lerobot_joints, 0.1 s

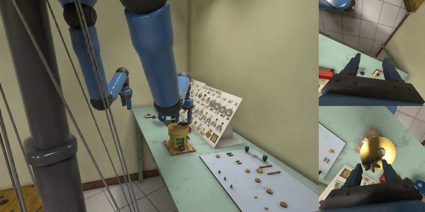R joints -36 27 75 0 -102 11, 499 87 151, 0 0 -100, -42 91 0, 58. L joints 43 7 105 0 -104 -45, 390 504 163, 11 10 -99, 2 99 10, 64. Torso joints 787. Base. Camera -166 -581 527, 58 76 -30, 79 -61 -3
{"right_j1.pos": -35.9, "right_j2.pos": 27.0, "right_j3.pos": 75.0, "right_j4.pos": -0.1, "right_j5.pos": -101.8, "right_j6.pos": 11.1, "right_grip.pos": 61, "left_j1.pos": 43.0, "left_j2.pos": 7.4, "left_j3.pos": 105.2, "left_j4.pos": -0.1, "left_j5.pos": -104.2, "left_j6.pos": -44.6, "left_grip.pos": 68, "t1.pos": 787.2, "forward.pos": 0.0, "left.pos": 0.0, "turn_left.pos": 0.0}

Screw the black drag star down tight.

{"right_j1.pos": -35.9, "right_j2.pos": 26.9, "right_j3.pos": 74.9, "right_j4.pos": 0.0, "right_j5.pos": -101.7, "right_j6.pos": 6.2, "right_grip.pos": 61, "left_j1.pos": 43.0, "left_j2.pos": 7.4, "left_j3.pos": 105.2, "left_j4.pos": -0.1, "left_j5.pos": -104.3, "left_j6.pos": -44.6, "left_grip.pos": 68, "t1.pos": 787.2, "forward.pos": 0.0, "left.pos": 0.0, "turn_left.pos": 0.0}
